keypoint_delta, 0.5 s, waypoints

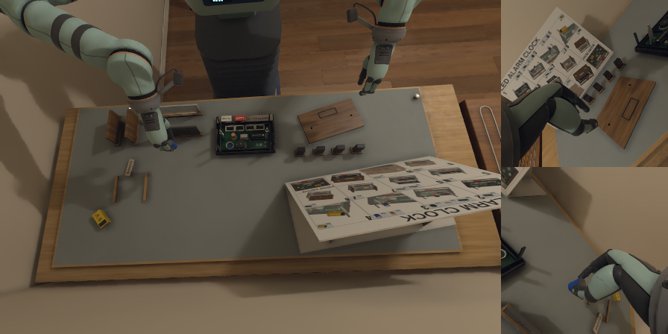R -231 557 218, -1 100 0, 9 0 -100, 6, tips 13 25 104, 14 50 105, 6 37 53. L 261 547 360, -1 100 0, 4 0 100, 9, tips 13 -24 104, 13 -54 105, 5 -36 62. Base. Camera 682, -5 96 26, 100 5 0

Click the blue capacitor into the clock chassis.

R610504521504500492501500504t502510497i501490497m500500500 L501500500500500505499500496t500500500i500500500m500500500 B500500500
